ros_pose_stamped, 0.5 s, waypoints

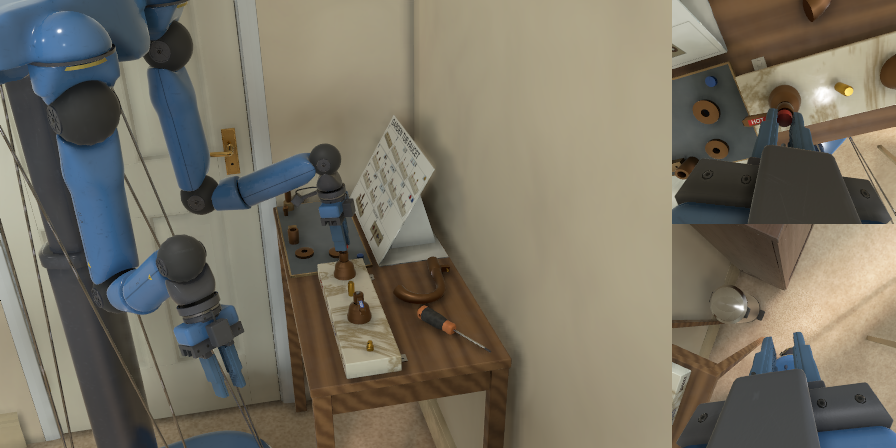R 331 -426 232, 29 -24 -93, -64 -77 0, 24. L 441 225 129, 13 -2 -99, -16 -99 -1, 18. Base. Camera 654 -1325 1009, -13 88 -47, 99 12 -6
right_pose: {position: {x: 0.3307, y: -0.4263, z: 0.2317}, orientation: {x: 0.922, y: -0.335, z: 0.180, w: 0.066}}
right_gripper: {position: 0.0237}
left_pose: {position: {x: 0.4409, y: 0.2247, z: 0.1293}, orientation: {x: 0.995, y: -0.082, z: 0.065, w: 0.003}}
left_gripper: {position: 0.0177}
base: {forward: 0.0000, left: 0.0000, turn_left: 0.000}

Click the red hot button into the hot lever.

right_pose: {position: {x: 0.3305, y: -0.4256, z: 0.2320}, orientation: {x: 0.922, y: -0.335, z: 0.181, w: 0.066}}
left_pose: {position: {x: 0.4421, y: 0.2209, z: 0.1276}, orientation: {x: 0.994, y: -0.082, z: 0.069, w: 0.003}}
left_gripper: {position: 0.0000}
